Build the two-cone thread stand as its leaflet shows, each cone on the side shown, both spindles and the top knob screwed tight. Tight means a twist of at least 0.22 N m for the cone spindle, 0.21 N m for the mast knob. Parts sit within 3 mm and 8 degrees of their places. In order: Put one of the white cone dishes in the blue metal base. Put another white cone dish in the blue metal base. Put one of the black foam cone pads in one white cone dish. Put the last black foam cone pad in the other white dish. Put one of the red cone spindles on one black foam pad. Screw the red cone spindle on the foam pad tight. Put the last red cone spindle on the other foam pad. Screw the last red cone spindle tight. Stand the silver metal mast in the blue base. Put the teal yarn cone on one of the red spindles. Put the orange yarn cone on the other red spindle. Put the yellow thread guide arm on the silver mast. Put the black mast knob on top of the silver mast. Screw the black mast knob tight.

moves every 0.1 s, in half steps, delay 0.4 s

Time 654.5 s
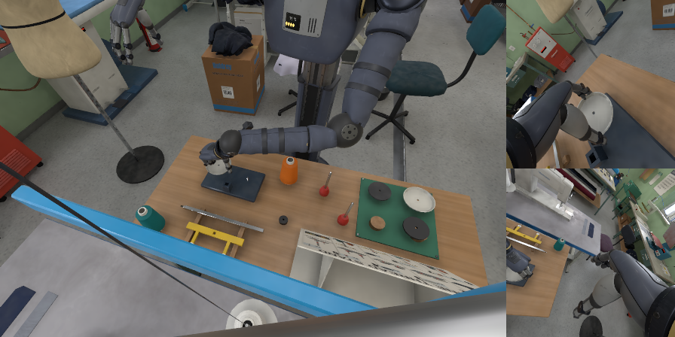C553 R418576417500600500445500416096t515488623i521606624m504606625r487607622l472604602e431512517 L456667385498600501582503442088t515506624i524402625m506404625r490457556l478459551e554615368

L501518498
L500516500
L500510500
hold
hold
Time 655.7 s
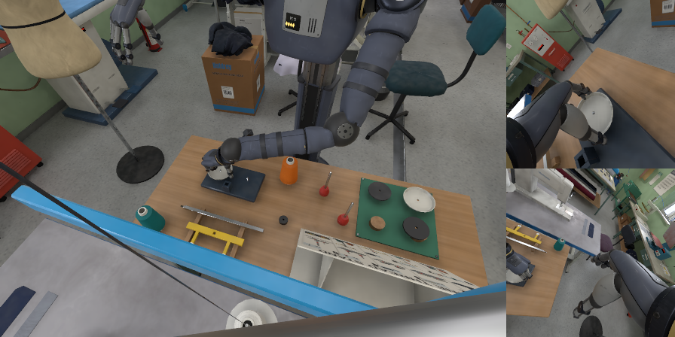C553 R418576417500600500445500416096t515488623i521606624m504606625r487607622l472604602e431512517 L456676385499600501582502442088t516506624i524402625m506404625r490457556l478459551e553615370

Lt500502499i500497500m500496500
Lt500504499i500495499m500490500r500501502l500501501
Lm500489500r500503503l501503503
Lt500502500m500491500r500502506l501502505
Lm500498500r500501504
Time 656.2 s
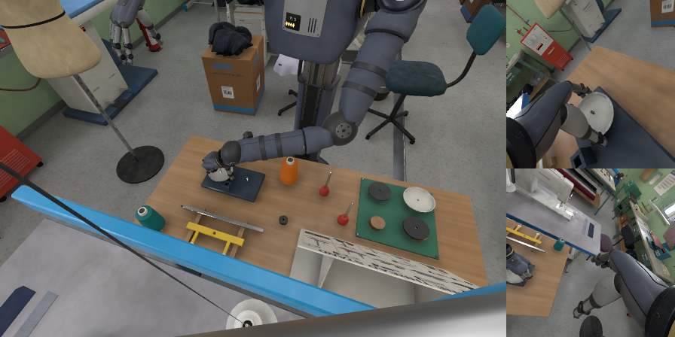C553 R418575417500600500445500416096t515488623i521606624m504606625r487607622l472604602e431512517 L456679384499600501582501442094t515509624i524399625m506403625r490457556l478459551e552616371

Li499500500m500501500r500500503
L502496501m500502500r500500502l500499503
L500482500r500500502
L501462498r500500502l500500502
L510430491500494500500r500500502l500500501
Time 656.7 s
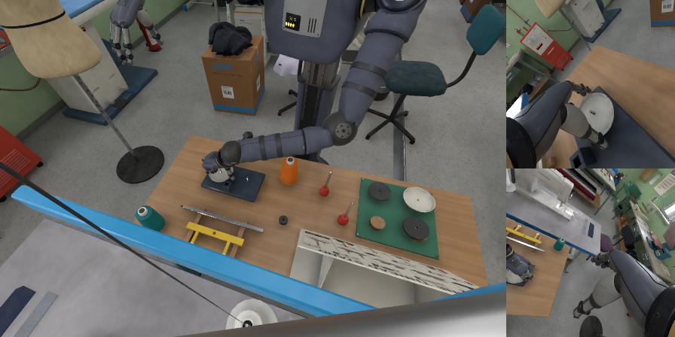C553 R418576417500600500445500416096t515488623i521606624m504606625r487607622l472604602e431512517 L456679385500600501582501442096t515512623i524394624m506392625r490460561l479461556e552616371

L526410481500486500500r500500502l500500501
L552422461500470500500r500500502l501500501
L577448442500454500500
L593468431500444500500
L597478427500440500500
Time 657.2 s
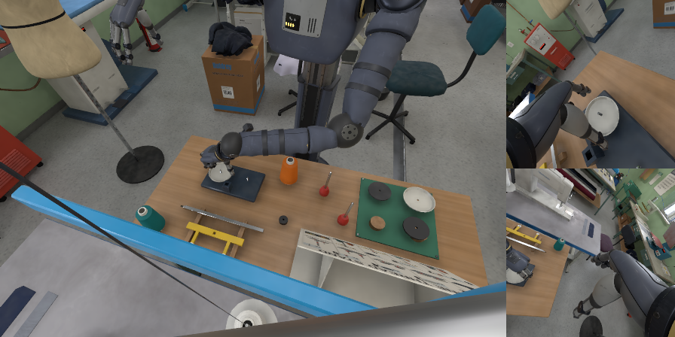C553 R418576417500600500445500416096t515488623i521606624m504606625r487607622l472604602e431512517 L458667383499600501584501445096t515512623i523394624m506393625r490460564l478460558e555614368

L598484425501440498500
L598488425501440498500
L597492427500440500500
L601494428500438500500
L603496434501438498500
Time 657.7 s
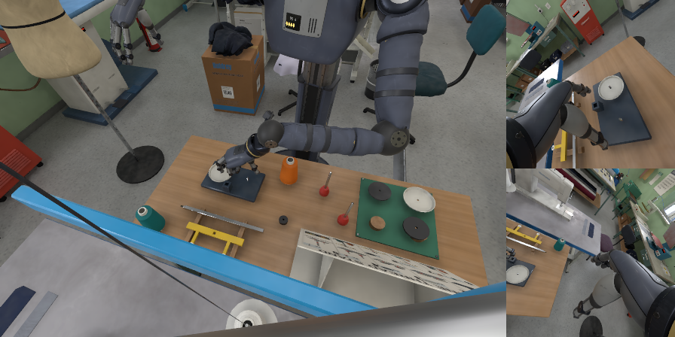C553 R418575417500600500445500416096t515488623i521606624m504606625r487607622l472604602e431512517 L481655366498600500599502490096t515512623i523394624m506393625r490460566l479461559e581615360

L602496440501440498500
L604498447498440499500
L605500454498440499500
L606500461501440498500
L608502466501438498500
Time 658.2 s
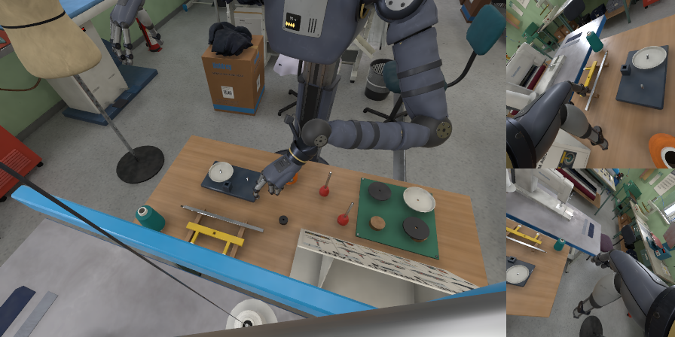C553 R418575417500600500445500416096t515488623i521606624m504606625r487607622l472604602e431512517 L508652347498600500589502546096t515512623i523394624m506393625r490460566l479461559e608615365

L611504476499438497500
L614504484499438497500
L615506491501438498500e556472537
L616508498501440498500e554468536
L618510505499440497500e552470542
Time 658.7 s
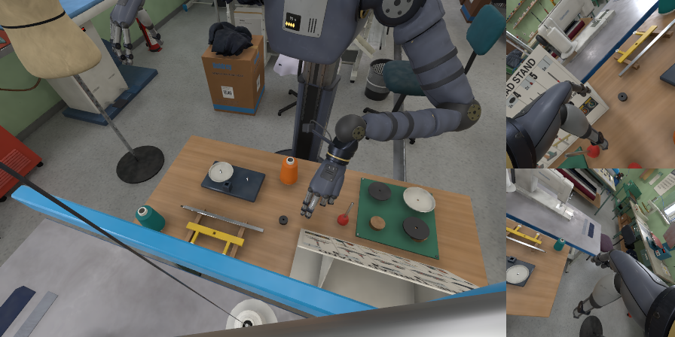C553 R418576417500600500445500416096t515488623i521606624m504606625r487607622l472604602e431512517 L538651336498600498549502587096t515512623i523394624m506393625r490460566l479461559e628610375

L619510512501438498500
L621510518501438498500
L623514523502438496500
L624516526502438496500
L625516528502438496500
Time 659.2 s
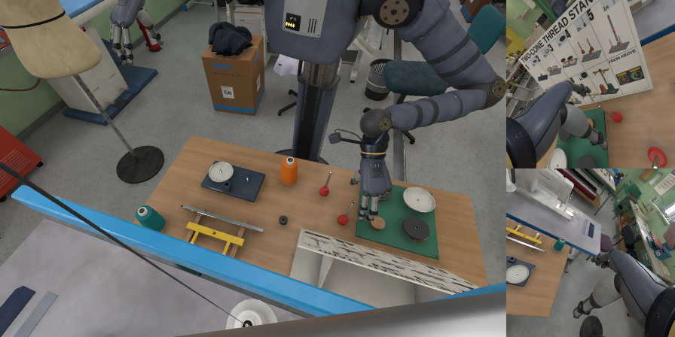C553 R418576417500600500445500416096t515488623i521606624m504606625r487607622l472604602e431512517 L572652336499600497487503599096t515512623i523394624m506393625r490460566l479461559e647600388

L625518528501440498500e519486576
L621522527501442498500e512492573
L605526524502448496500e502502560
L585528520502458496500e497508547
L559524515501470498500e495508531
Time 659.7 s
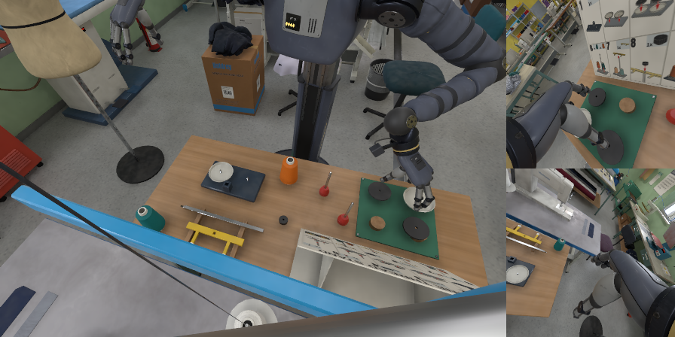C553 R418575417500600500445500416096t515488623i521606624m504606625r487607622l472604602e431512517 L602655342501600497439502579096t515512623i523394624m506393625r490460566l479461559e654596403

L535518509501482498500
L515510505501492498500
hold
hold
hold
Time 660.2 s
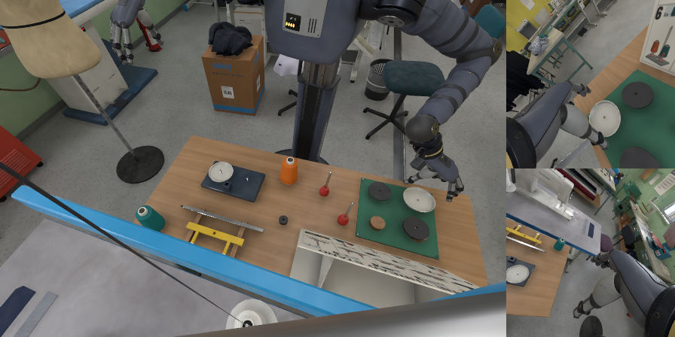C553 R418576417500600500445500416096t515488623i521606624m504606625r487607622l472604602e431512517 L625661347502600498413503550096t515512623i523394624m506393625r490460566l479461559e656595419

hold
L502534501
L502568501
L500568500e485524495
L500552500t500494501i500507501m500505500
L500534500t500493501i500508501
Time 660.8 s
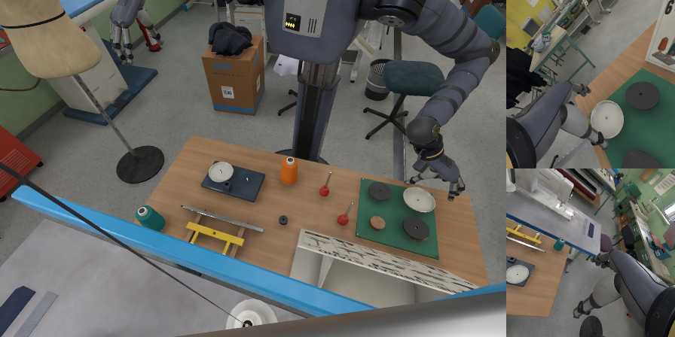C553 R418575417500600500445500416096t515488623i521606624m504606625r487607622l472604602e431512517 L626663347503600498413503548096t515512623i523394624m506393625r490460566l479461559e655596419

L500520500t500492501i500507501m500505500
Lt500498501i500501500m500505500
Lt500499501m500505500
L500502500t500500501m500505500
Lm500505500
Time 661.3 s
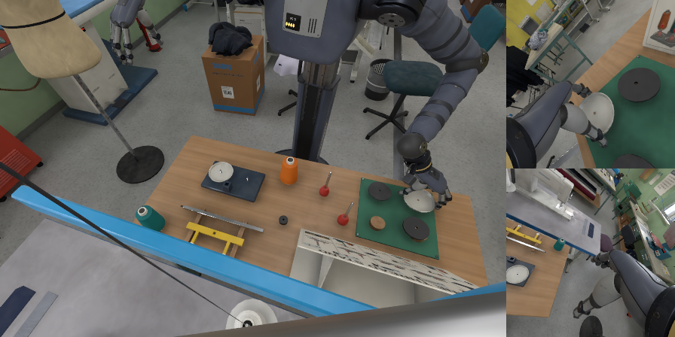C553 R418575417500600500445500416096t515488623i521606624m504606625r487607622l472604602e431512517 L626677347503600498413503548095t515509623i523401625m506397625r490460566l479461559e652602419

Lm500505500
Lt500497501i500503501m500501500
Lt500489502i500506501m500503500r500500498l500500499
Lt500482503i500509501m500506500r500500497l500500497
L500498500t500480503i500509501m500508500
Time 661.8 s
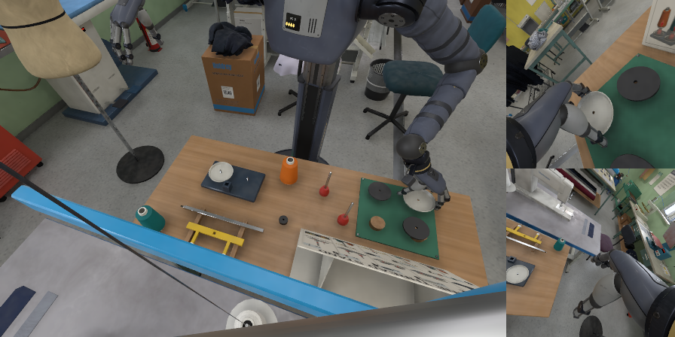C553 R418576417500600500445500416096t515488623i521606624m504606625r487607622l472604602e431512517 L626678348503600498413503548092t515509624i523400625m506404625r490460566l479461559e651602419

L500484500i499511502m500510500r500500497
L502462501r500500497l501499498
L502430501l501499498e521466496
L494402498t501482503i499511501r500500497l501499498e526460491
L472394490503508499500i499510501l500500498e518472479
L446402483503516499500r500499497l500500498e509486460
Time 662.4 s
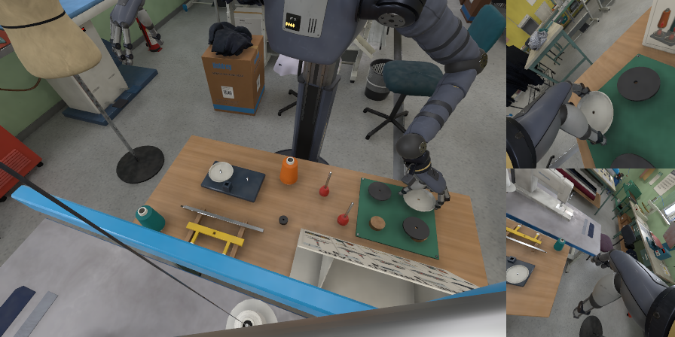C553 R418576417500600500445500416096t515488623i521606624m504606625r487607622l472604602e431512517 L626677348503600498412503548087t515506625i524402625m506405625r490460563l479460557e652602419

L418424473500526500500e498496429
L395448465500532500500m501507500r500499498l500499498e485508404
L386466461502534501500e470516393
L383478462502536501500
L385484463501536503500r499499499l500499499
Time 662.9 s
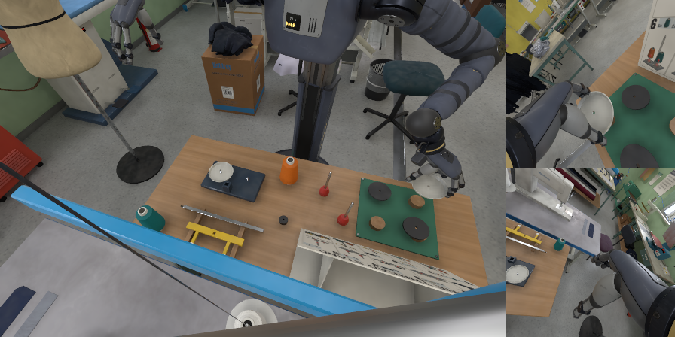C553 R418575417500600500445500416096t515488623i521606624m504606625r487607622l472604602e431512517 L620652346503600499416503554087t515507625i524404625m506406625r490460559l479460553e656594415

L384488465501536503500
L379492472501538503500
L374494478501540503500t502481502r500498499
L371496490501540503500
L371498501501542503500
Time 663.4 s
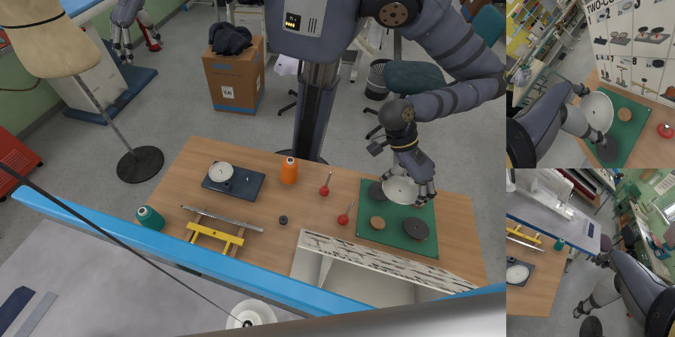C553 R418576417500600500445500416096t515488623i521606624m504606625r487607622l472604602e431512517 L590643336503600498437503578087t515507625i524403625m506406625r490459557l478458551e647599388

L372500514501542503500
L375500526501542503500e416528472
L378502539502542501500e420524478
L383504549502542501500e420524487
L388506563501542503500e425522496
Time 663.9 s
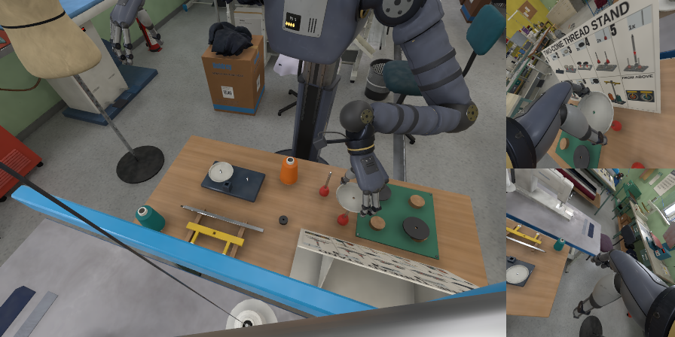C553 R418576417500600500445500416096t515488623i521606624m504606625r487607622l472604602e431512517 L556641331502600499470502595086t516506624i524403625m506406626r490457556l478458551e624612373

L395508572501540503500t500482502m500508499e428520501
L399510576501538503500e427520508
L403514578502536501500e429518513
L407524578500536500500e432514516
L408536576500534500500e439514519
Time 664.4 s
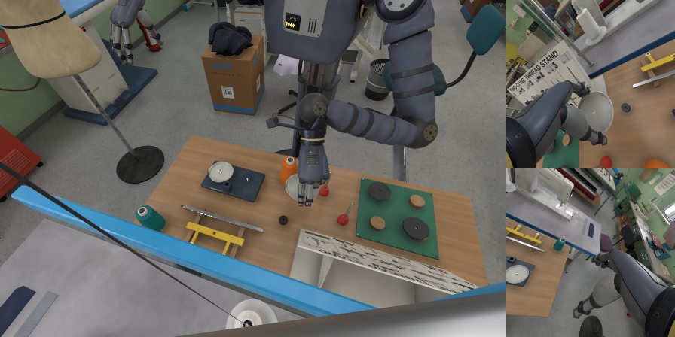C553 R418576417500600500445500416096t515488623i521606624m504606625r487607622l472604602e431512517 L523642343501600500510500599086t516506624i524403625m506406626r490457556l478458551e602619368

L415554570502532501500e448514523
L427566562502528501500e461514525
L450574544501520503500e479512524
L472572525501512503500e496510520
L488556512t499482503m500508500
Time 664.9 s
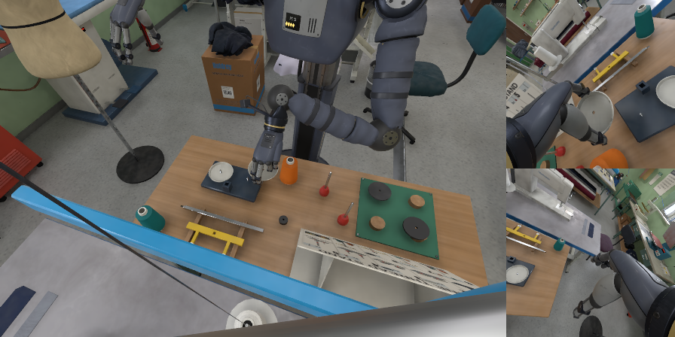C553 R418576417500600500445500416096t515488623i521606624m504606625r487607622l472604602e431512517 L496648364502600500543500590086t516506624i524403625m506406625r490457556l478458551e582624371

L496534505
L499516502
L500504500500502500500
hold
hold
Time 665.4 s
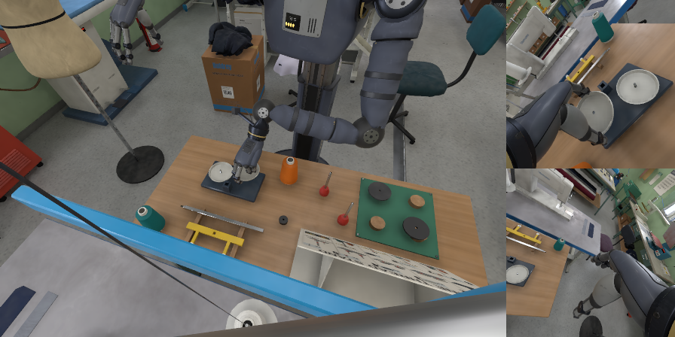C553 R418575417500600500445500416096t515488623i521606624m504606625r487607622l472604602e431512517 L483666374501600500558499581086t516506624i524403625m506406625r490457556l478458551e576627377

hold
L503510499502498501500
L503522499504498500500
L501526498504500500500
L501524498
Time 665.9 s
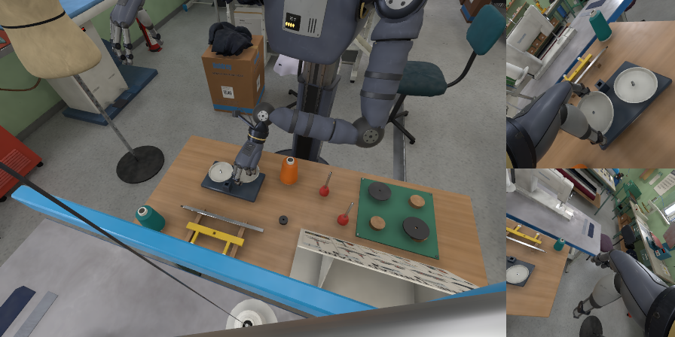C553 R418576417500600500445500416096t515488623i521606624m504606625r487607622l472604602e431512517 L482668374501600500559499581087t515506625i524403625m506406625r490457556l478458551e576627378

L503524499502500501500
L502522501
L500516500t501482502
L500510500
hold
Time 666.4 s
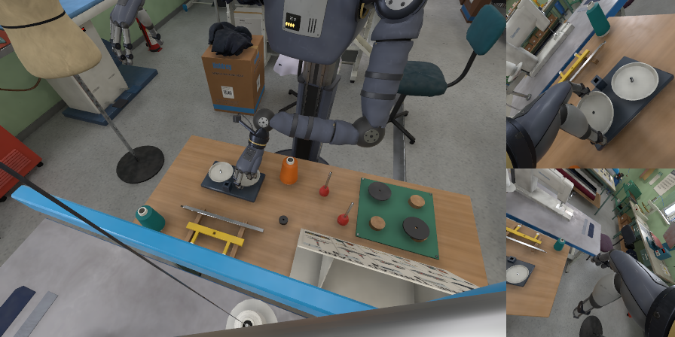C553 R418576417500600500445500416096t515488623i521606624m504606625r487607622l472604602e431512517 L483674374501600503558497581087t515506625i524403625m506406625r490457556l478458551e577628379

hold
hold
hold
hold
L500508500t501491502i500505501m500504500
L500514500t500501500i500501500m500501500
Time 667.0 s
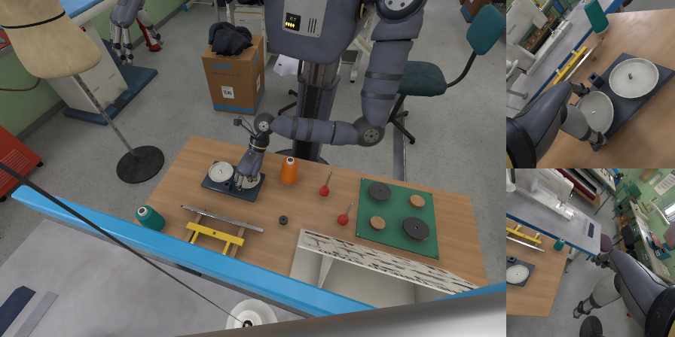C553 R418576417500600500445500416096t515488623i521606624m504606625r487607622l472604602e431512517 L483677374501600503558497581086t515506624i524403625m506406625r490457556l478458551e577628380

L500510500t500501500i500498500m500498500
L502504501501500498500t500501500i500497500m500496500
Lt500501500m500495501
Lt500503499i500495500m500487501r500501502l500501501
Li500494499m501485500r500504503l501502505
Lm501485499r500501505l500502503
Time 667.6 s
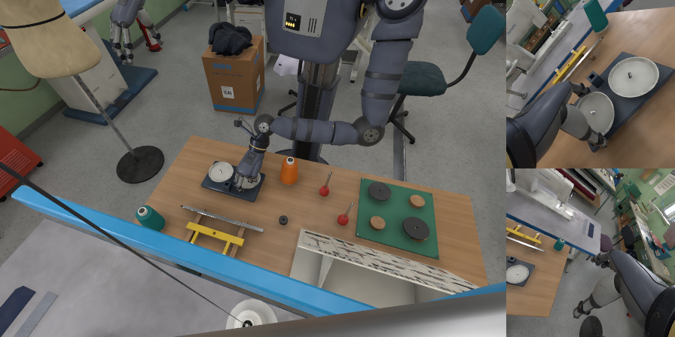C553 R418575417500600500445500416096t515488623i521606624m504606625r487607622l472604602e431512517 L483678374501600503558497581091t515510624i524402625m506406625r490457556l478458551e577628380

Lm501490499r500501504l501502505
Lr500500506l500501504
L500500500r500501505l501501504
L500486500m500500501r500500504
L501464498t500491502i500504501m500508501r500500502l500500502e498492484
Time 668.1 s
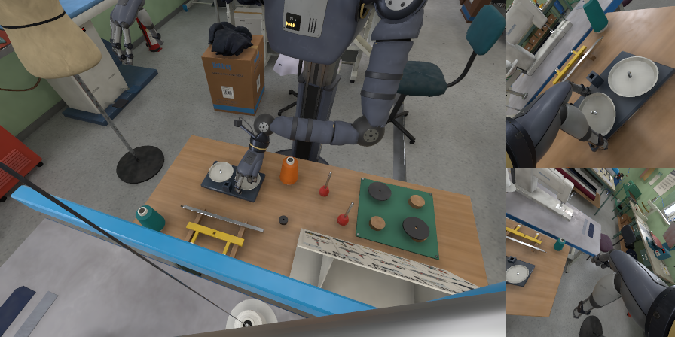C553 R418576417500600500445500416096t515488623i521606624m504606625r487607622l472604602e431512517 L483678374501600503558497581096t515512623i524394624m506391625r490459560l478460554e577628380

L506430492500506500500i500505501m500511501l500500501e503484468
L517408486500516500500t500493501i500505501e516478459
L539422465500534500500i500505500e550466439
L559452445500554500500m500504500e585448424
L567472435500562500500m500504500e601434424
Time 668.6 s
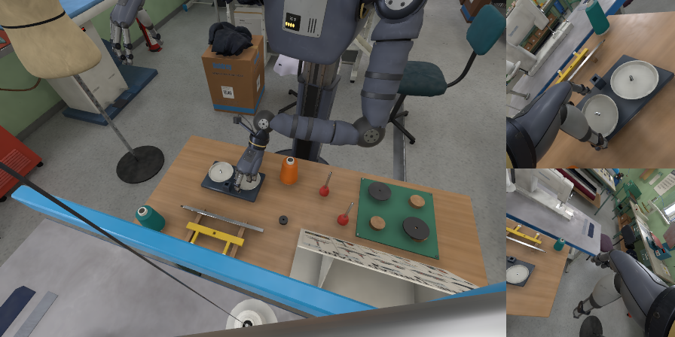C553 R418576417500600500445500416096t515488623i521606624m504606625r487607622l472604602e431512517 L483673374502600503559497581096t515508624i524397625m507392625r490460566l479461559e577628379

L566480437500562500500m500504500
L562486442502556501500
L556490446502552501500
L549494452502546501500
L545496456502542501500
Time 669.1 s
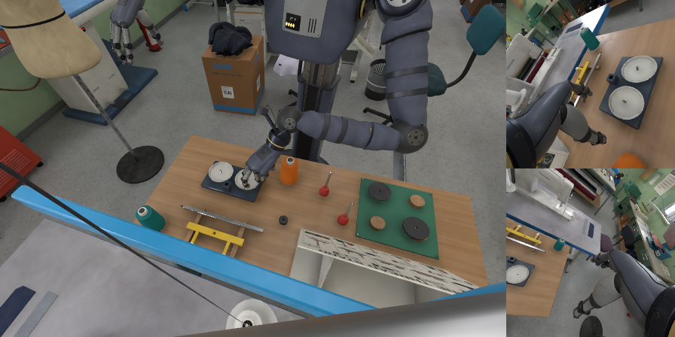C553 R418575417500600500445500416096t515488623i521606624m504606625r487607622l472604602e431512517 L497657362503600501587497549087t515504624i524403625m507401626r490460566l478461560e594616362

L544498460501538503500
L541498466499536502500
L541498470500534500500
L540498474500534500500
L539498475500536500500
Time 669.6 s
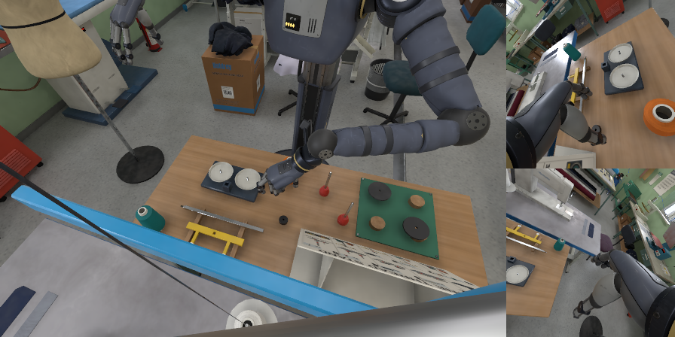C553 R418576417500600500445500416096t515488623i521606624m504606625r487607622l472604602e431512517 L511654349503600501600497505087t515504624i524403625m507402626r490460566l478461560e612598351

L540498478502536501500
L544498478502538501500
L550498480500542500500
L555500483500546500500
L558500486500550500500
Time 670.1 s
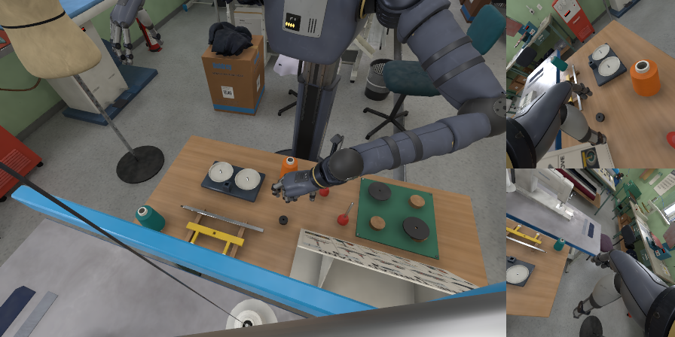C553 R418576417500600500445500416096t515488623i521606624m504606625r487607622l472604602e431512517 L522654341502600500596498472087t515504624i524403625m507402626r490460566l478461560e618589349

L565500491500556500500
L572500494500560500500e506484496
L576502500502562501500
L578504510503562499500
L580504517501562498500
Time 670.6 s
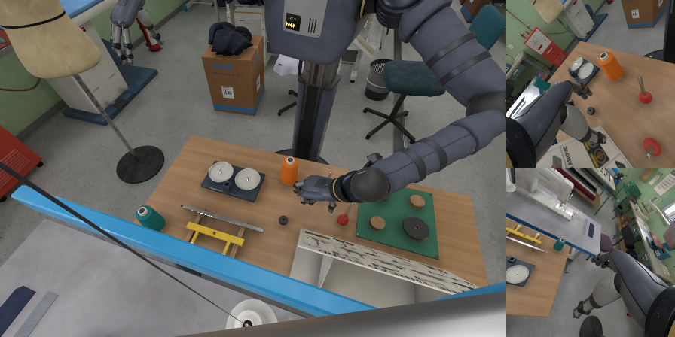C553 R418576417500600500445500416096t515488623i521606624m504606625r487607622l472604602e431512517 L537654336501600499575499434087t515504624i524403625m507402626r490460566l478461560e622586350

L581506524501562498500
L582508533501562498500
L584508537501562498500
L585508539501562498500
L583510540501562498500
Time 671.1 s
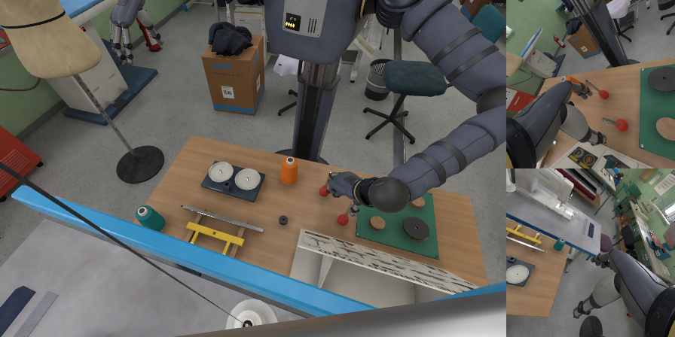C553 R418576417500600500445500416096t515488623i521606624m504606625r487607622l472604602e431512517 L558654339499600500525500403087t515504624i524403625m507402626r490460566l478461560e625583350

L583512540501562498500
L579514539501560498500
L570518535501552498500
L558522527501542498500
L540520519500530500500
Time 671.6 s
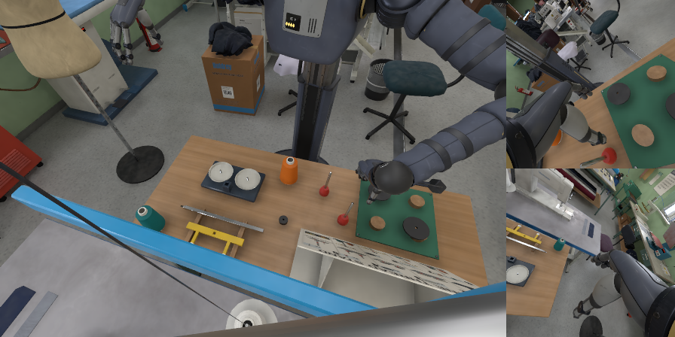C553 R418576417500600500445500416096t515488623i521606624m504606625r487607622l472604602e431512517 L581656349500600501467501406087t515504624i524403625m507402626r490460566l478461560e633578354

L521514511500518500500
L511508505
hold
hold
hold
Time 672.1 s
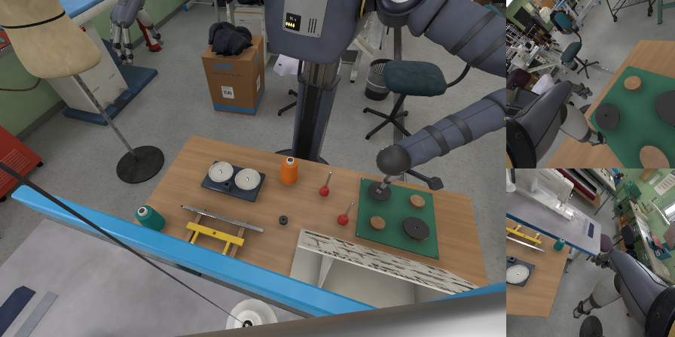C553 R418575417500600500445500416096t515488623i521606624m504606625r487607622l472604602e431512517 L597661357501600501432501427087t515504624i524403625m507402626r490460566l478461560e640574359

hold
L498536499
L498568499500502500500e476532490
L499568502
L500552500t500495500i500504500m500504500
L502536501t500494500i500505500
L500520500t500494500i500505500m500504500
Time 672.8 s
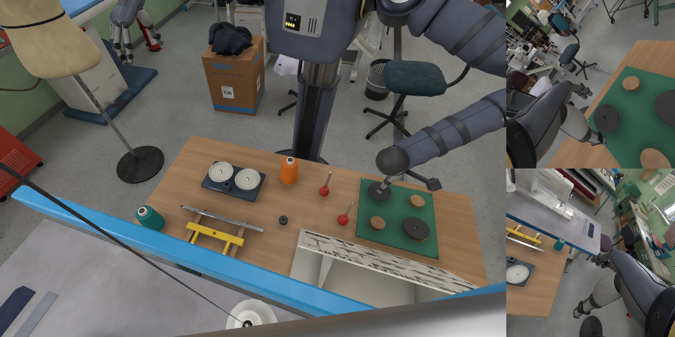C553 R418575417500600500445500416096t515488623i521606624m504606625r487607622l472604602e431512517 L598665357501600501431501428087t515504624i524403625m507402626r490460566l478461560e640576359

L500508500t500495500i500505500m500504500
Lt500494500i500505500m500505500
Li500505500m500505500
Lt500499500i500501500m500505500
Lm500505500
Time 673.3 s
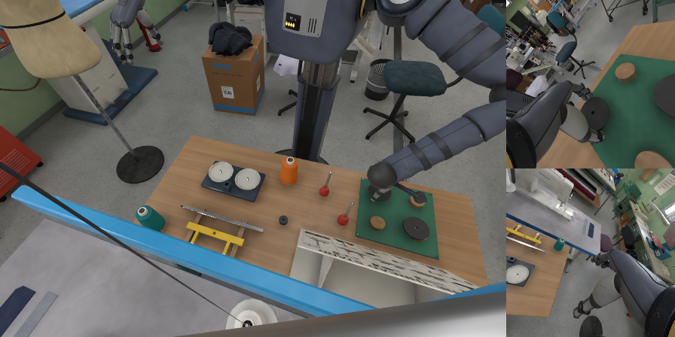C553 R418575417500600500445500416096t515488623i521606624m504606625r487607622l472604602e431512517 L598678357501600501430502428077t515498624i524408625m507406626r490460566l478461560e635582357

Lt500496500i500502500m500501499
Lt500489500i499505500m500502499r500500499l500500499
Lt500484500i499507500m500504499r500500497l501500497
L500496500t501483500i499508501m500507500
L500482500i499509500m500508499r500500497l501499497
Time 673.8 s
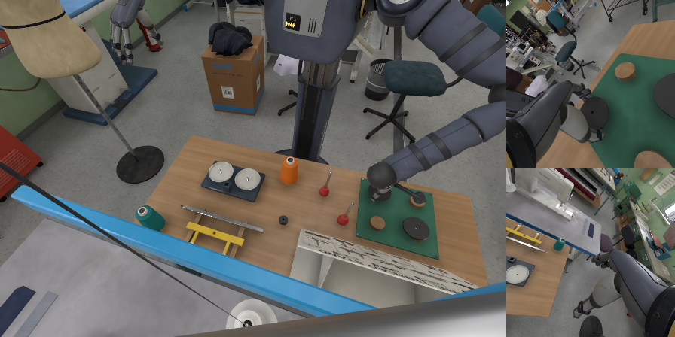C553 R418576417500600500445500416096t515488623i521606624m504606625r487607622l472604602e431512517 L598679357501600501430502428070t515496624i524411625m506412626r490460566l478461560e635582357

L497466503500498500500r500500497l501499497
L483444514500490500500t501485499
L462428532500478500500t501484499r500500497l500500498
L439442554500464500500r500500497l500500498
L420466570500454500500
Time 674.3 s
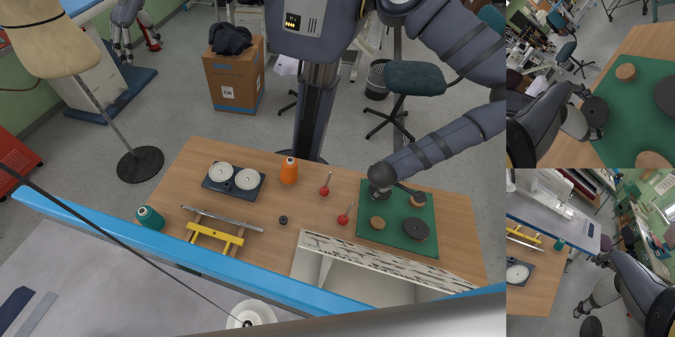C553 R418576417500600500445500416096t515488623i521606624m504606625r487607622l472604602e431512517 L598677357501600501430502428067t515493625i524412626m506412625r490460563l479461557e636581357

L410480577500450500500m500507500r500499498l500499498
L410486577503448499500
L410490577502446501500
L410492577502448501500r499499499l500499499
L408492571502448501500e469536495
